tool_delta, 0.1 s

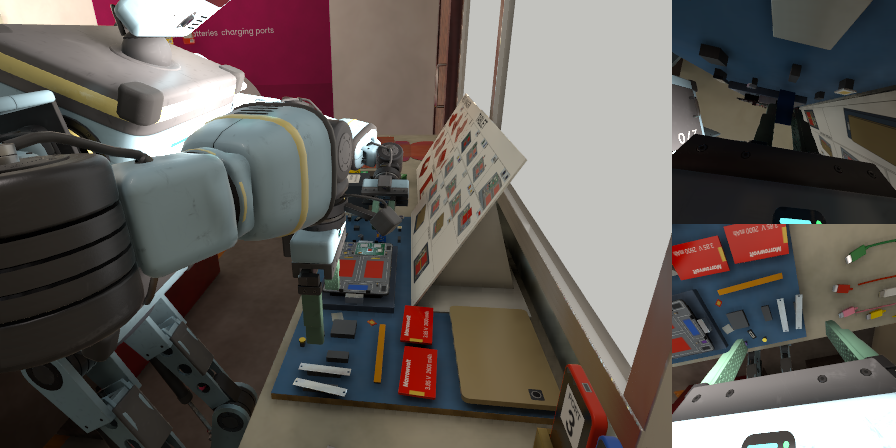R -29 327 480, 0 100 0, -16 0 -99, 110. L 89 407 918, -18 48 -86, 98 0 -20, 22. Base. Camera 460, -2 40 92, 100 4 0

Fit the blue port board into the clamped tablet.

R500500500 L502500501500500500511 B500500500
